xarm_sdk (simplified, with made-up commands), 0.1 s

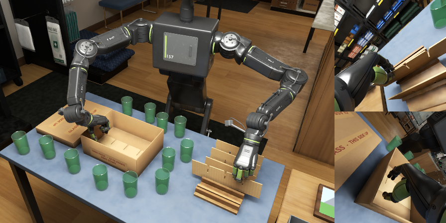R 482 -248 80, -3 15 -99, -99 16 5, 47, tips 15 16 124, 24 77 125, 6 78 125, -10 40 66, -21 39 60. L 541 381 114, 6 7 -100, -98 18 -4, 0, tips 14 -40 124, 23 -54 125, 5 -54 125, -10 -43 56, -22 -42 51. Base. Camera 1361 344 981, -77 -24 -60, -33 95 3
right.set_servo_cartesian([482.1, -247.7, 79.6, 177.1, 8.0, -99.8])
right.set_gripper_position(412)
right.move_thumb(15.2, 15.9, 124.5)
right.move_index(23.5, 77.1, 125.3)
right.move_middle(6.3, 77.8, 125.0)
right.move_ring(-9.9, 40.4, 66.0)
right.move_little(-20.9, 39.3, 59.7)
left.set_servo_cartesian([540.5, 380.9, 113.9, -177.5, 4.6, -100.0])
left.set_gripper_position(0)
left.move_thumb(13.9, -40.2, 124.4)
left.move_index(23.3, -53.6, 125.3)
left.move_middle(5.4, -53.7, 124.9)
left.move_ring(-9.9, -43.3, 55.7)
left.move_little(-21.7, -41.7, 51.0)
base.move(0.0, 0.0, 0.0)

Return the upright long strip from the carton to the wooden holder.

right.set_servo_cartesian([482.3, -247.8, 79.4, 177.1, 8.1, -99.8])
right.move_thumb(15.3, 15.6, 124.5)
right.move_index(23.6, 76.7, 125.3)
right.move_middle(6.3, 77.9, 125.0)
right.move_ring(-9.7, 40.4, 65.3)
right.move_little(-20.6, 39.3, 59.8)
left.set_servo_cartesian([540.2, 381.4, 108.1, -177.3, 3.9, -100.0])
left.move_thumb(14.3, -52.2, 120.4)
left.move_index(22.4, -48.5, 123.2)
left.move_middle(5.2, -47.3, 121.8)
left.move_ring(-10.0, -43.6, 55.4)
left.move_little(-21.3, -41.7, 51.0)
base.move(0.0, 0.1, 0.0)
